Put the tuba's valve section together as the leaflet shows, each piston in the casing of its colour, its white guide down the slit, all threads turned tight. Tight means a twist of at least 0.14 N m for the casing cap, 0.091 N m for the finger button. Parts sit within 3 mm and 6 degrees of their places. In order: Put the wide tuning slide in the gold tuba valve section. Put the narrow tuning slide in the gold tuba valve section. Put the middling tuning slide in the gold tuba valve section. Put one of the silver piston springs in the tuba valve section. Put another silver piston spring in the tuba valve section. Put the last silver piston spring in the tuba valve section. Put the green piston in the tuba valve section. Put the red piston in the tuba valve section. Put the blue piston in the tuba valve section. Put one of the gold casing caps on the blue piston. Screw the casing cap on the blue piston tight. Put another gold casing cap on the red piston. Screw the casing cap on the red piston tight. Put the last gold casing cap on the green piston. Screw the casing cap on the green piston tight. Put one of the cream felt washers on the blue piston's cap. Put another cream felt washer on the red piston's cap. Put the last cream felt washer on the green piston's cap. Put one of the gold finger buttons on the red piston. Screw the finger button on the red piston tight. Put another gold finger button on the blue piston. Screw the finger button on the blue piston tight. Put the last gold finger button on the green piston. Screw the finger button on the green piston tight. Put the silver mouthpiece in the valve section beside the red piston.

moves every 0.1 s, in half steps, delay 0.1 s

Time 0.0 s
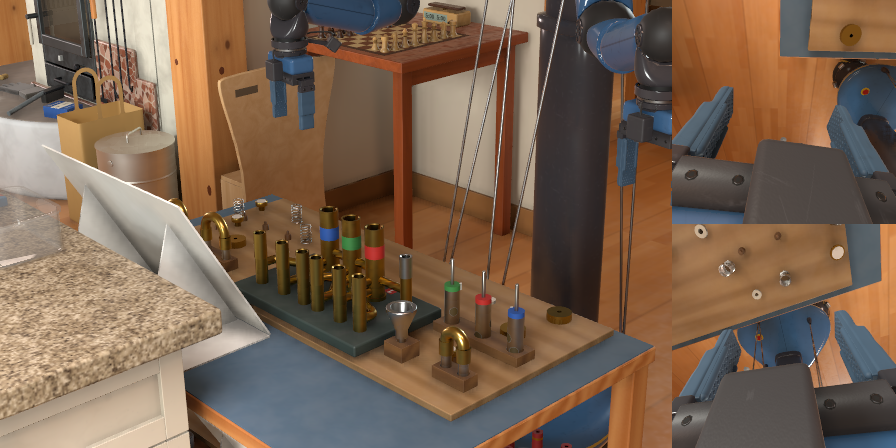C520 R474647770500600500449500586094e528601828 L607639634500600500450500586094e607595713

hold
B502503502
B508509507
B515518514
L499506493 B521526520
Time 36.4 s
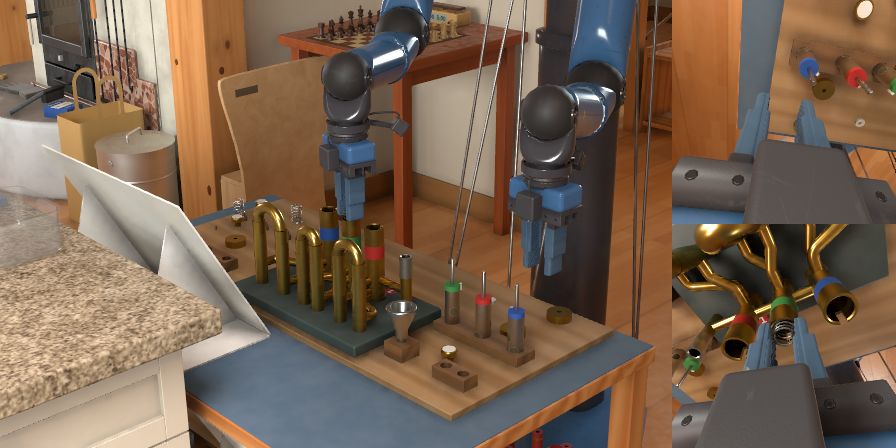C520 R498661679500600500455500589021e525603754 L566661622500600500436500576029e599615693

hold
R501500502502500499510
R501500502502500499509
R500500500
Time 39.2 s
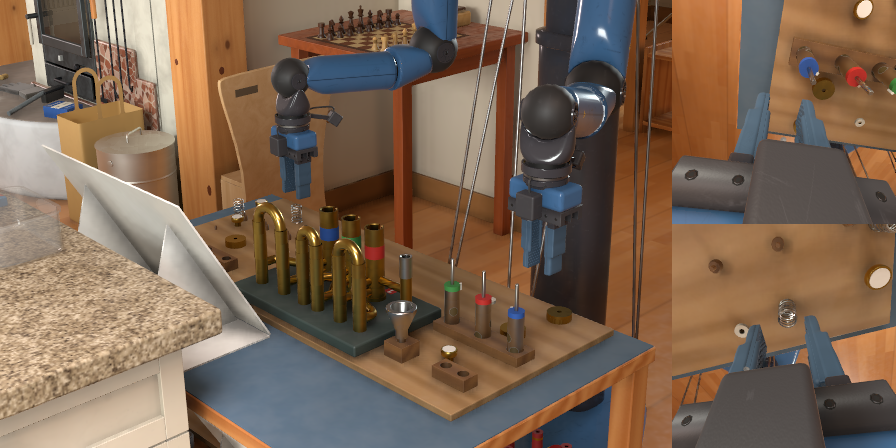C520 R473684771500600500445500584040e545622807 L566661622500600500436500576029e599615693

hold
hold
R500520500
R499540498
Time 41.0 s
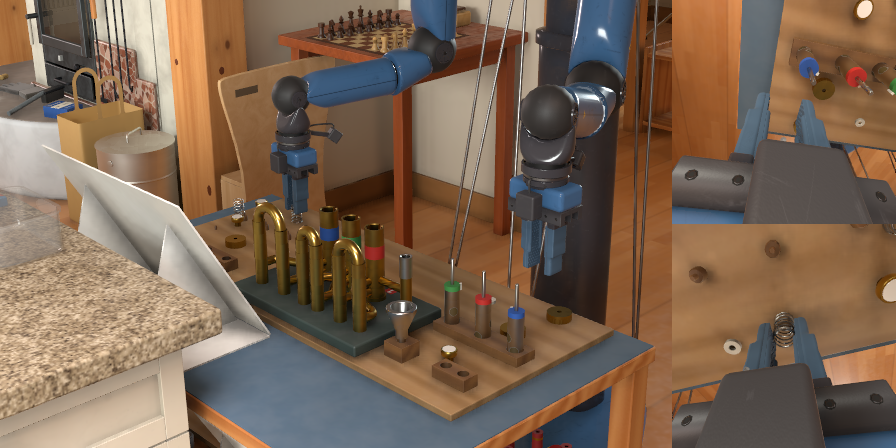C520 R473692771500600500445500584021e544622807 L566661622500600500436500576029e599615693

R507452481
R516444448
R526446416
R531448398
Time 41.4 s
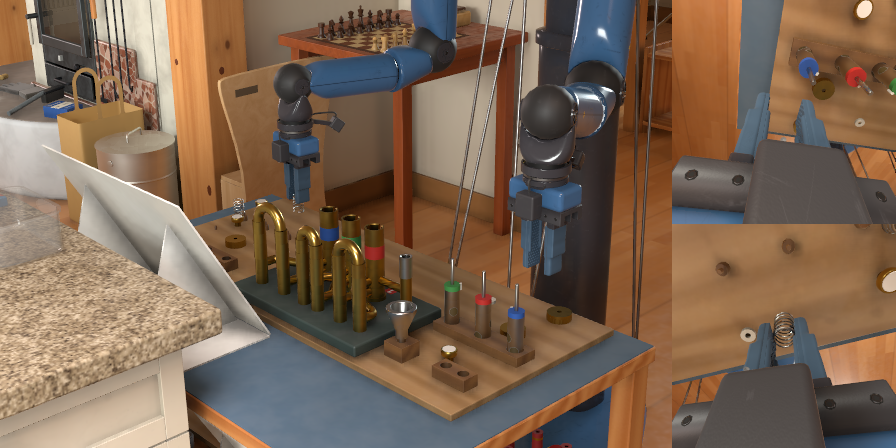C520 R475684766499600500445499584021e544622807 L566661622500600500436500576029e599615693

R535450393
R535450390
R535450390
R534452391
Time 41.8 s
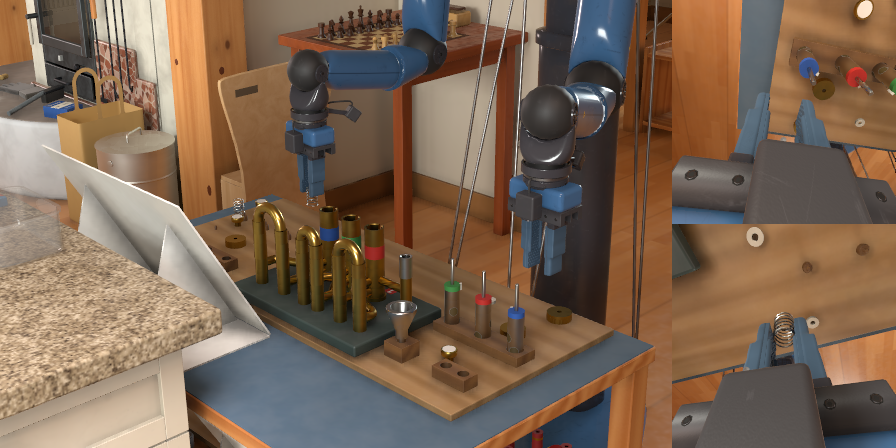C520 R483673742499600501445499584021e538621800 L566661622500600500436500576029e599615693

R535454390
R534454389
R536456388
R536458388
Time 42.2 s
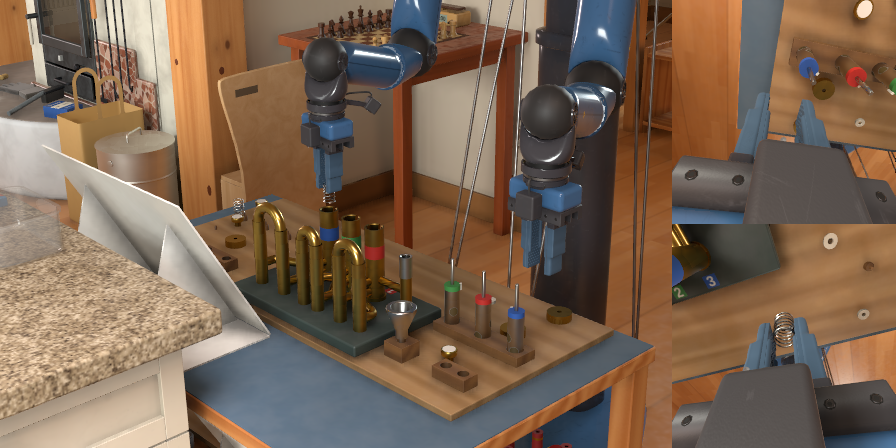C520 R490662718499600500445499584021e531618785 L566661622500600500436500576029e599615693

R536460388
R536462388
R536464388
R536472388
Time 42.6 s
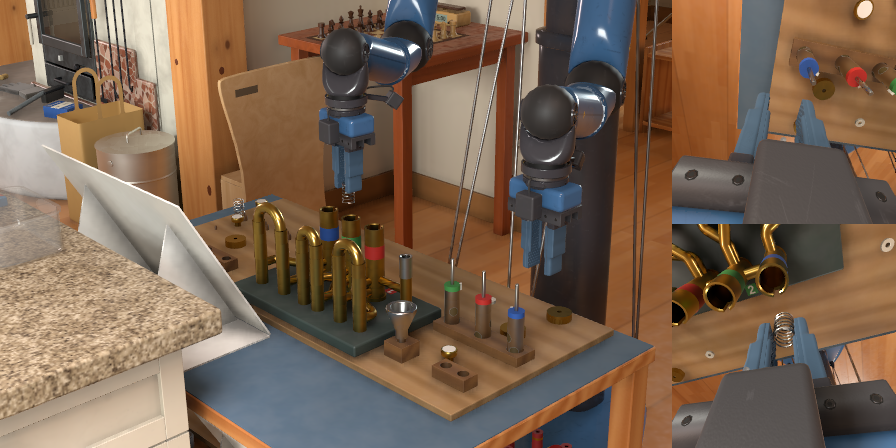C520 R499654693500600501445499584021e528610766 L566661622500600500436500576029e599615693

R533482394
R526500420498500501500
R516514451
R507514478
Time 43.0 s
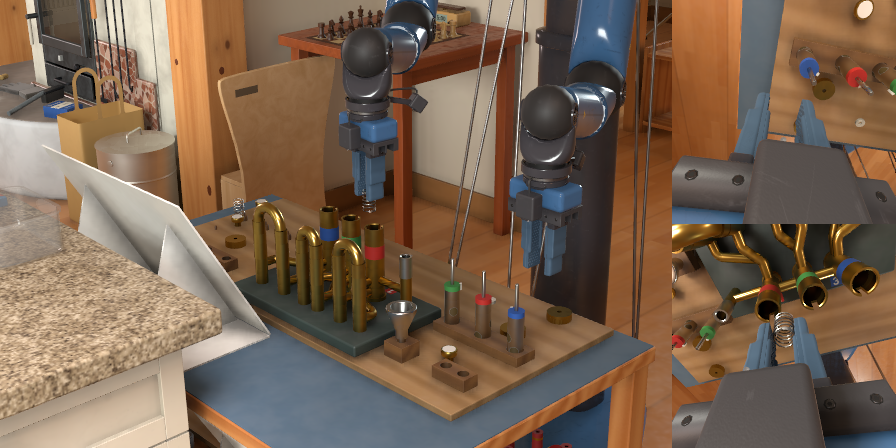C520 R506650671499600501445499584021e528598748 L566661621500600500436500576029e599615693

hold
hold
R498500501
hold
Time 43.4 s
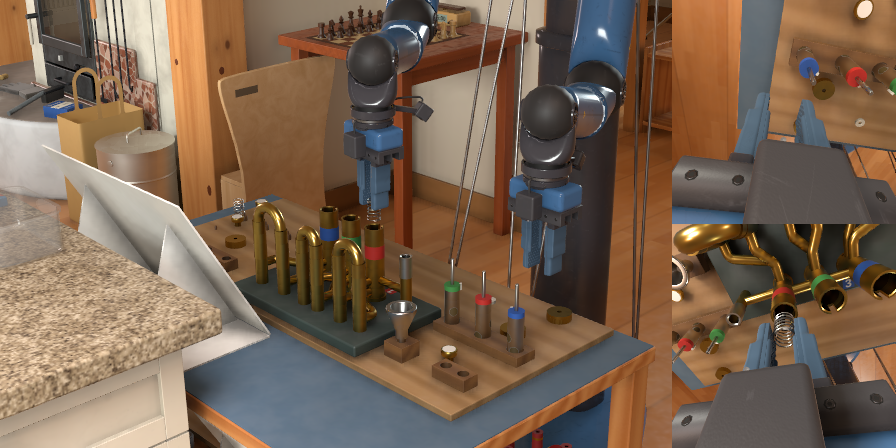C520 R507652668499600500445500584021e528596745 L566661622500600500436500576029e599615693

hold
R500506500
R500514500
R500516500
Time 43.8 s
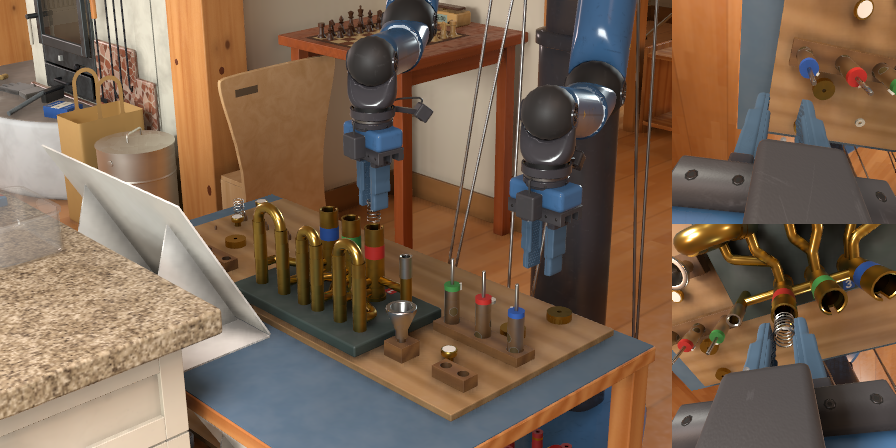C520 R507653668499600500445499584021e528596745 L566661622500600500436500576029e599615693

R500516500
R500520500
R500526500
R500524500
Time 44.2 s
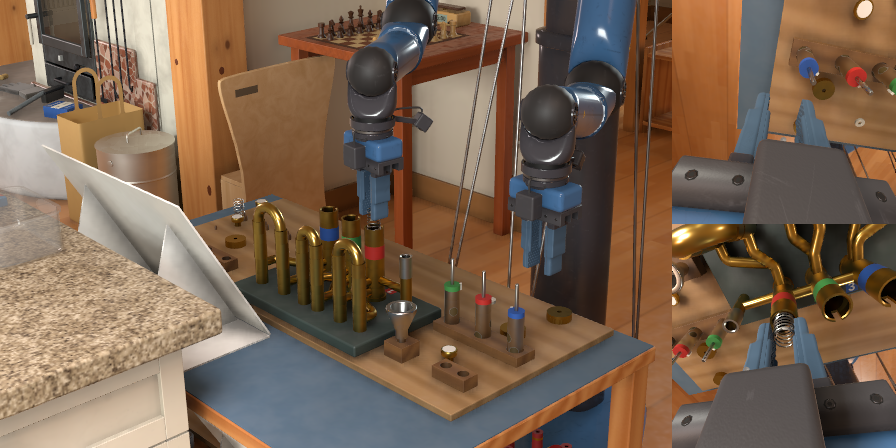C520 R507657668499600500445499584021e528596745 L566661622500600500436500576029e599615693

R501518502
R501510502
hold
hold
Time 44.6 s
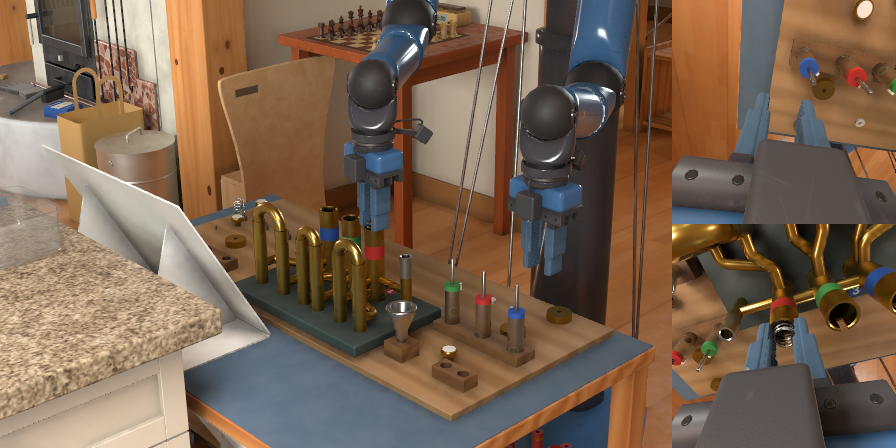C520 R507661668499600500445499584021e528596745 L566661622500600500436500576029e599615693

R500500500500500500510
R500500500500500500509
hold
hold
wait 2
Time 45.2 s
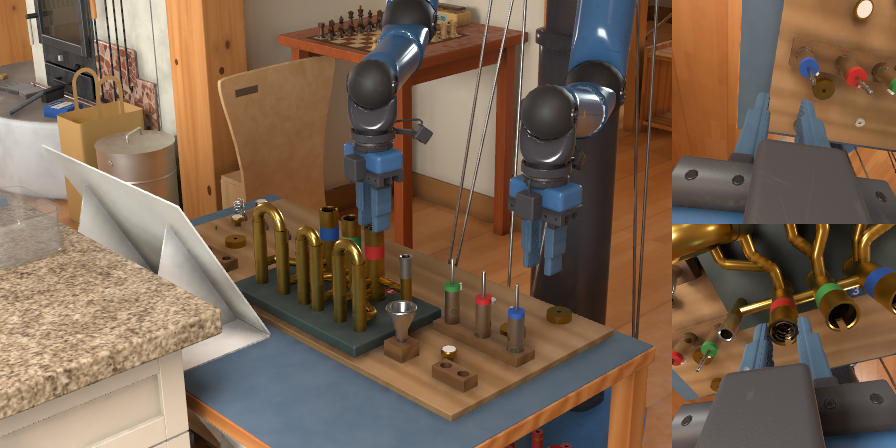C520 R507661668499600500445500584030e528596745 L566661622500600500436500576029e599615693

R495492511500502500500
R484476530500508500500
R466472558500514500510
R452478587500522500500
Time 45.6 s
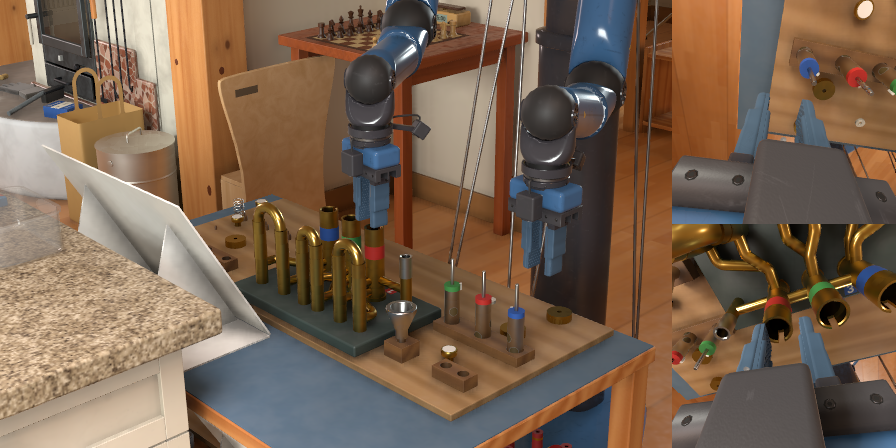C520 R506659671499600500447500585030e528598748 L566661621500600500436500576029e599615693

R444490604500530500500
R441502611502534499500
R438510610502536499500
R440516609503538501500
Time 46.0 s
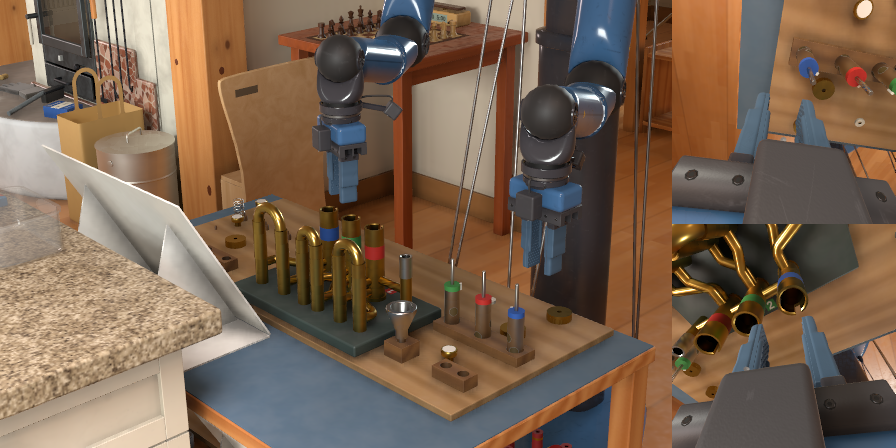C520 R494656692500600500466500594040e526609765 L566661622500600500436500576029e599615693

R442520608503540501500
R442524608500542500500
R440526609500542500500
R442528608501542502500
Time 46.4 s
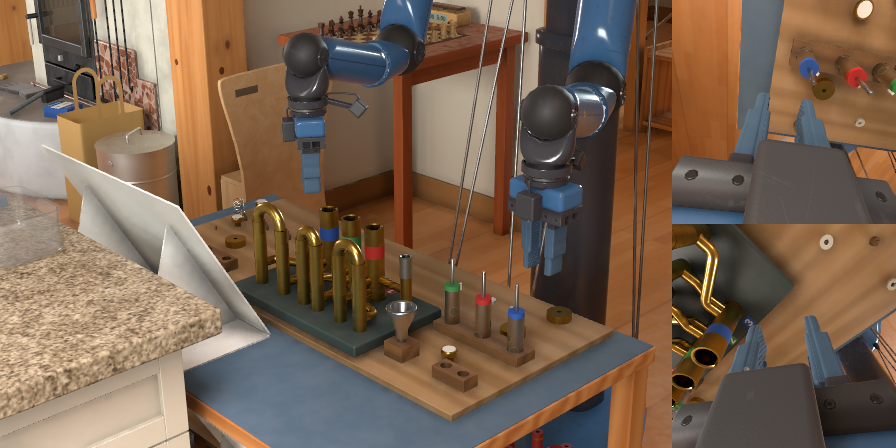C520 R480660716500600500496500600040e526616780 L566661622500600500436500576029e599615693

R442530605501542502500
R441532603500542500500
R441532603500542500500
R442534605503540501500
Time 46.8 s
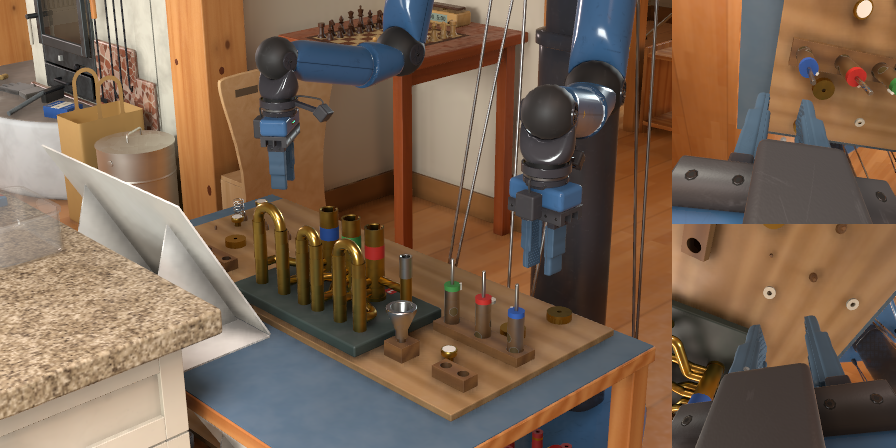C520 R467667739500600499528501596040e527619792 L566661622500600500436500576029e599615693

R442536605503538501500
R443538602501536502500
R443540602501534502500
R445542601501530502500
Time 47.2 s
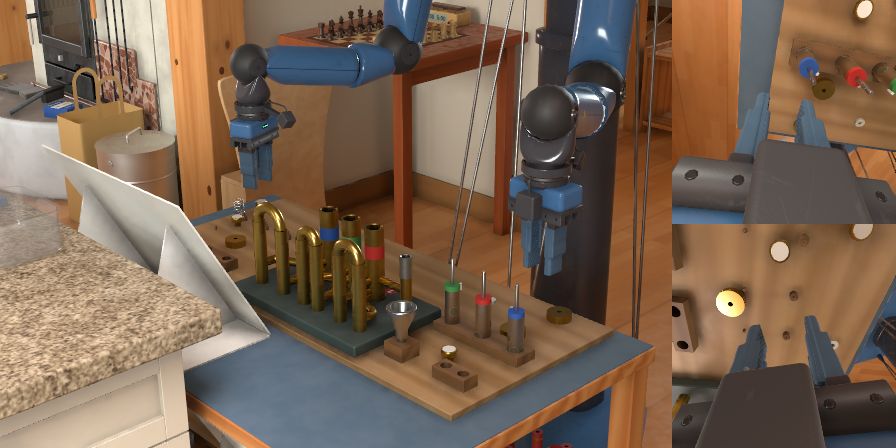C520 R454675762500600500555500583040e526619798 L566661622500600500436500576029e599615693

R452538584501524502500
R464530562501516502500
R478520536501508502500
R491508515
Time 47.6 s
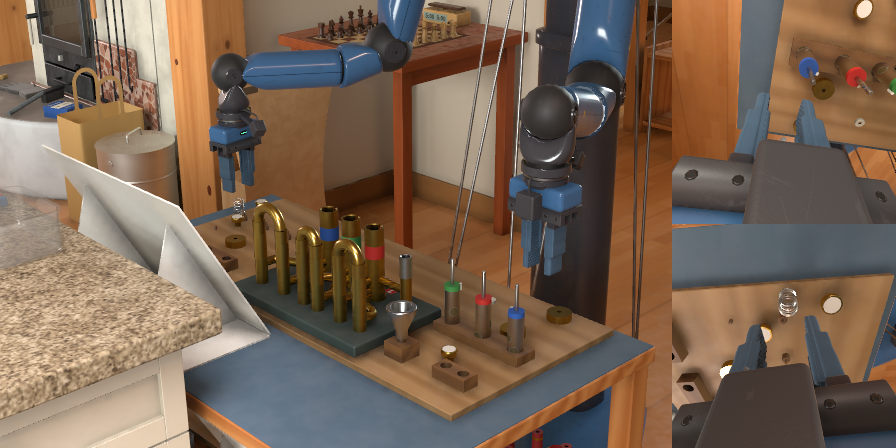C520 R444683781500600500570500572040e521619801 L566661622500600500436500576029e599615693

hold
R500498500500500500500
hold
R500498500501486502500
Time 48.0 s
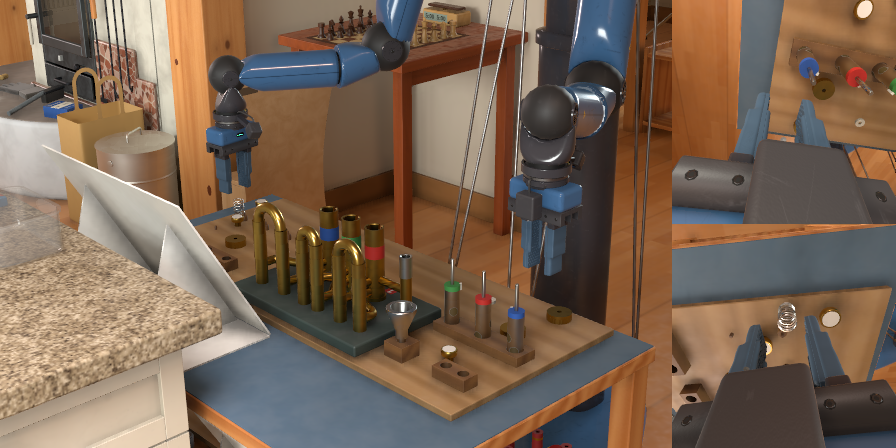C520 R443684783500600500571500571040e520618801 L566661622500600500436500576029e599615693

R498494501503462505500
R499490503506438508500
R501488504506414513500
R501490504504400514500
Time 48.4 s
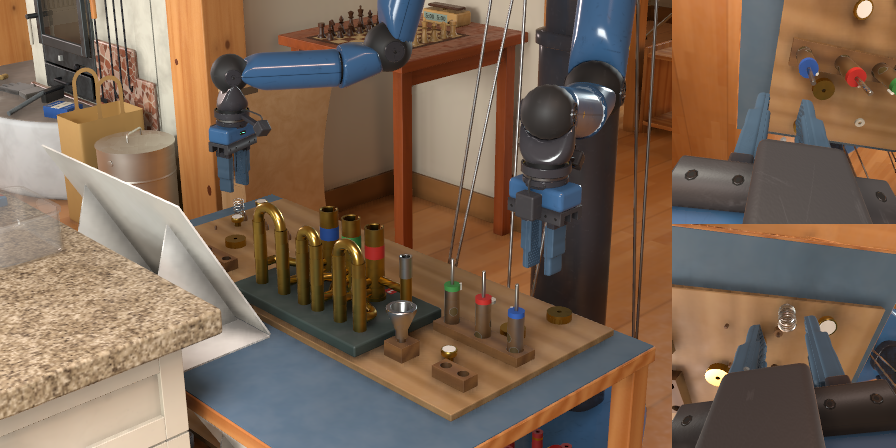C520 R442683783496600502549501587040e522619801 L566661622500600500436500576029e599615693

R501492504503396515500
R503496505498396516500
R505500504495396515500
R504502502493396514500
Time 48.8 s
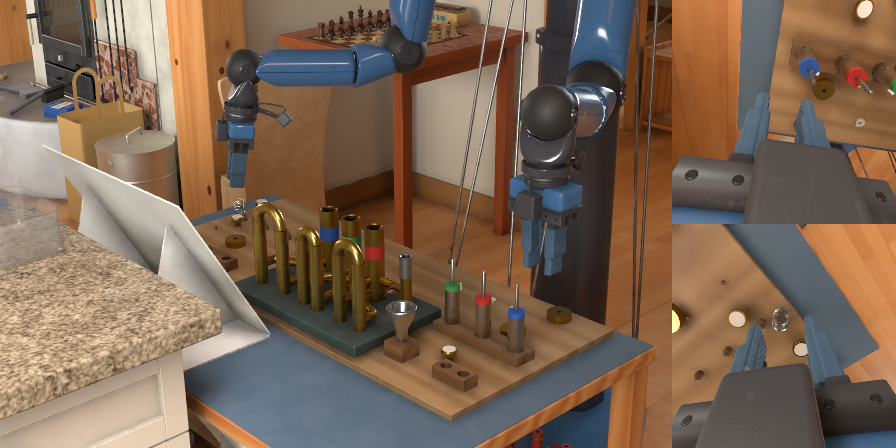C520 R443681784485599495473501596040e530620804 L566661622500600500436500576029e599615693

R506506501491396511500
R507508500489410509500
R504508499491434508500
R502506499495460503500
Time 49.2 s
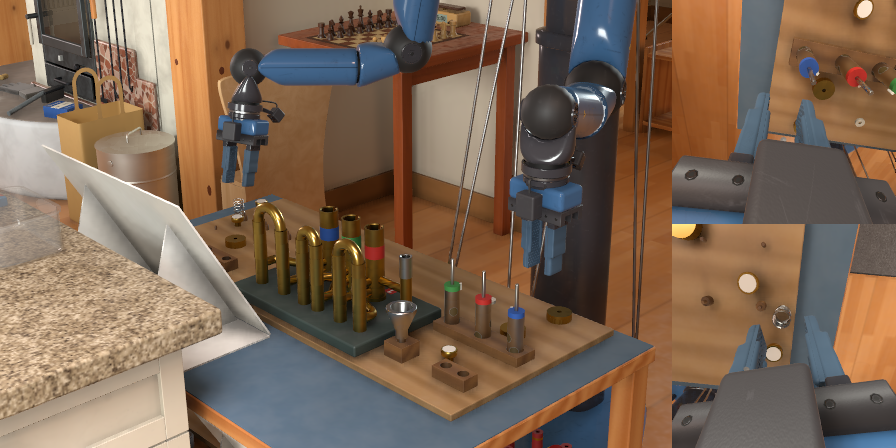C520 R444682784486596477414500551040e531621806 L566661622500600500436500576029e599615693

R502502499498482501500
hold
R500498500
hold
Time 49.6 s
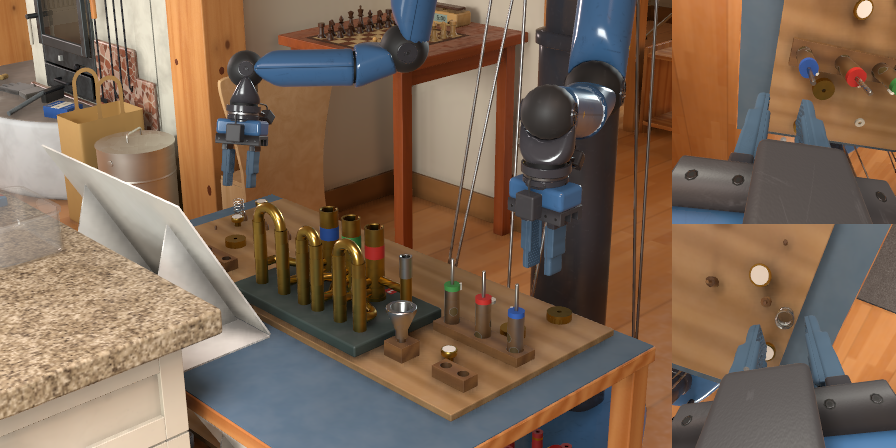C520 R444683784490595472406500534040e530621806 L566661622500600500436500576029e599615693

hold
R498522494
R497542488
R499542491
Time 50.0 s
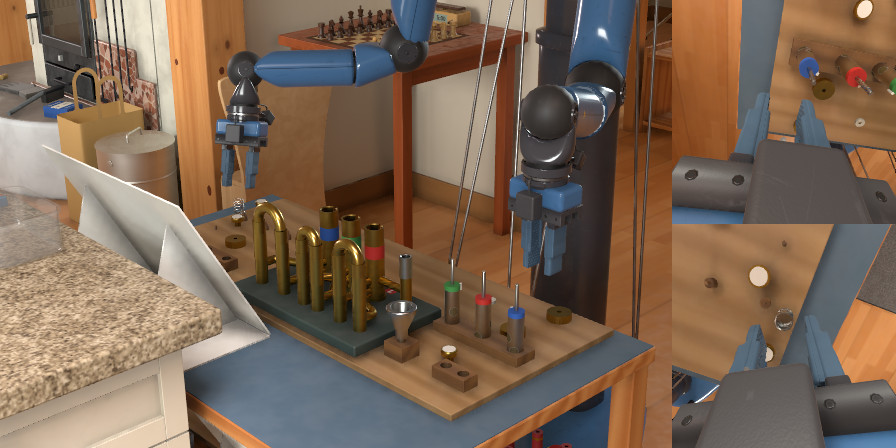C520 R444685784489595472406500535040e530620806 L566661622500600500436500576029e599615693

R501532497
R500516500
hold
hold
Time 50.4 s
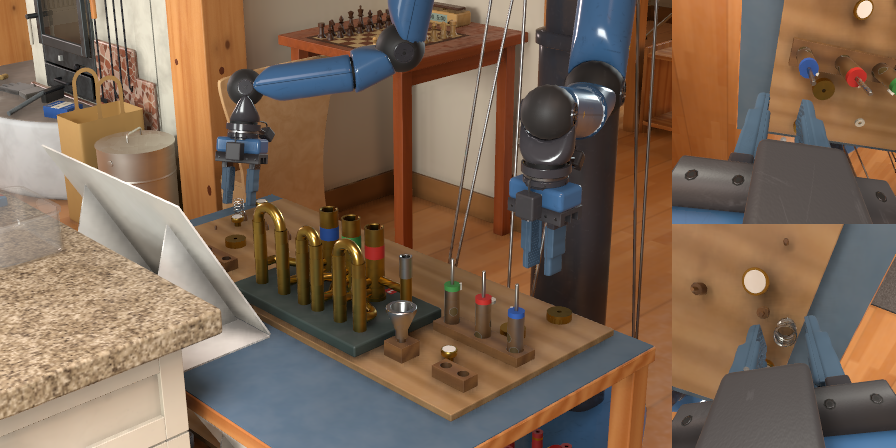C520 R444692782490595472406500535040e528620805 L566661622500600500436500576029e599615693

R501500502500500500478
hold
hold
hold
hold
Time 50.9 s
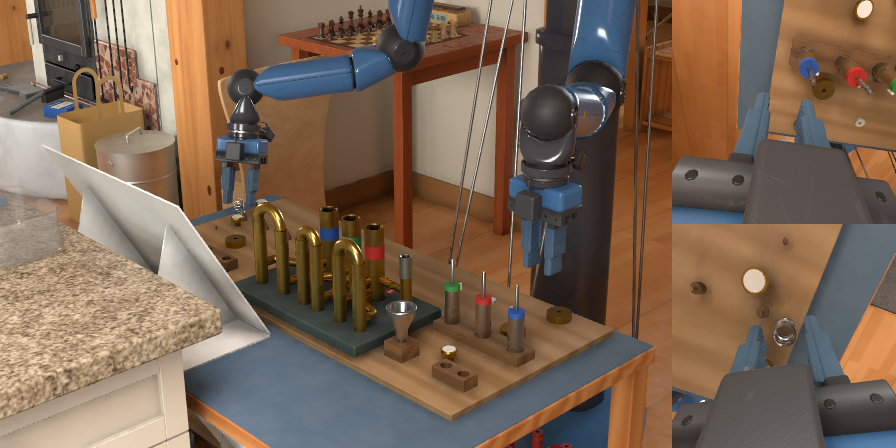C520 R444692783490595472406500535031e528620805 L566661622500600500436500576029e599615693

hold
hold
hold
R501474497500500500496
R503448491
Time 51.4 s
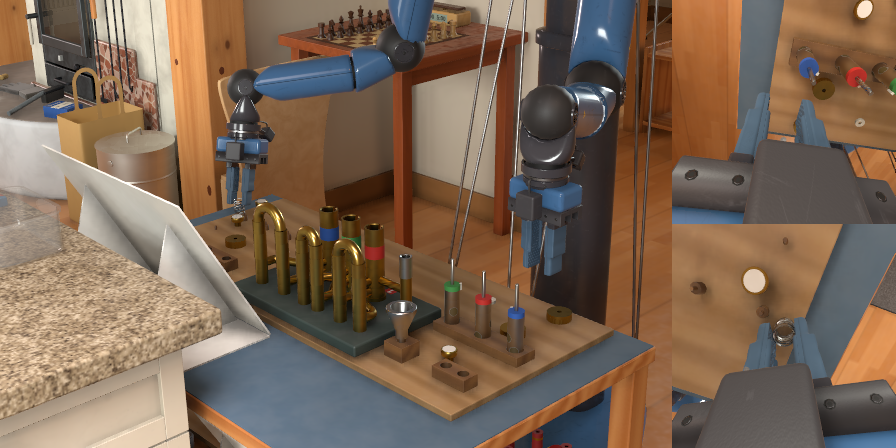C520 R444692783490595472406500535021e528620805 L566661622500600500436500576029e599615693

R517434467
R531428439
R541432418
R545444405
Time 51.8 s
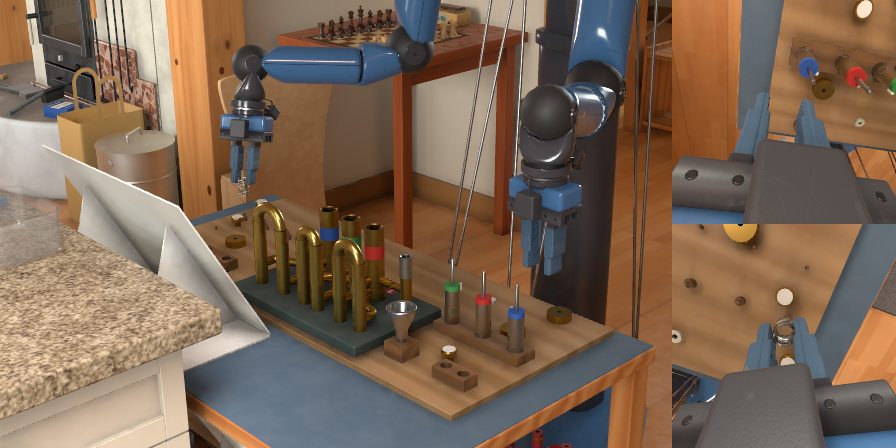C520 R448677773489596473406499535021e533621805 L566661622500600500436500576029e599615693

R547450400
R548454399
R550458398
R550462398
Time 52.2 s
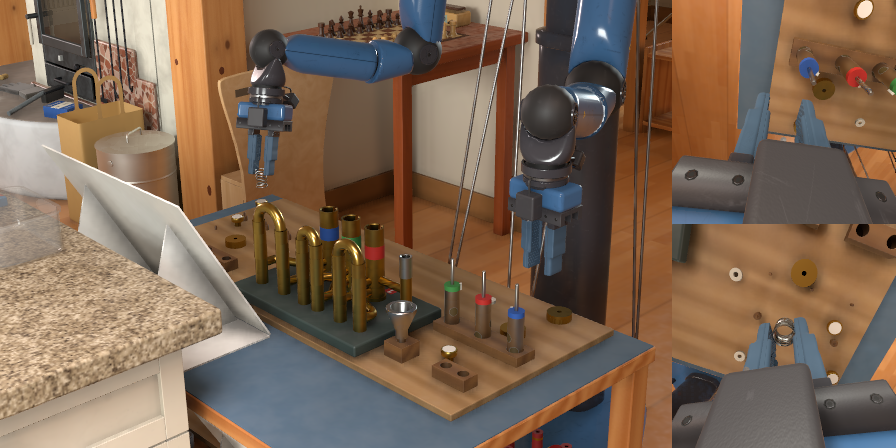C520 R459666751489596473406499535021e536621803 L566661622500600500436500576029e599615693

R550464395
R550466395
R549468393
R549470393
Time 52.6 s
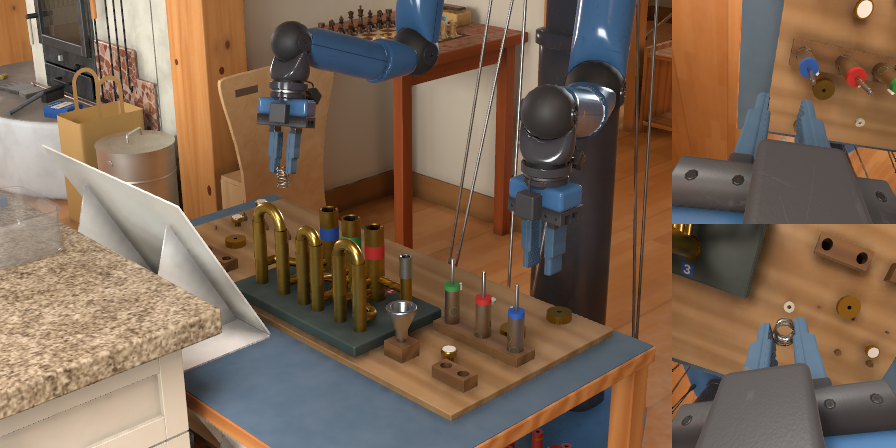C520 R470658728489596473406499535021e534621798 L566661622500600500436500576029e599615693

R551472392
R552474394
R550478395
R549484400
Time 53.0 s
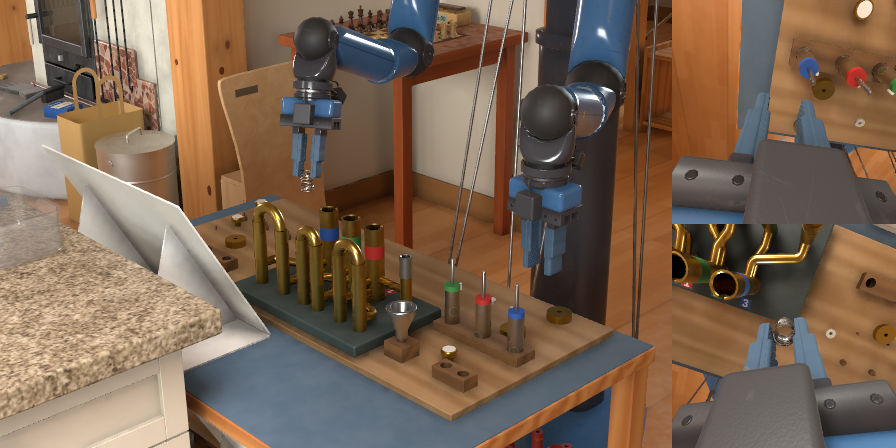C520 R482652705489596473406499535021e530618787 L566661622500600500436500576029e599615693

R538496423
R525506450
R512506475
R503500493
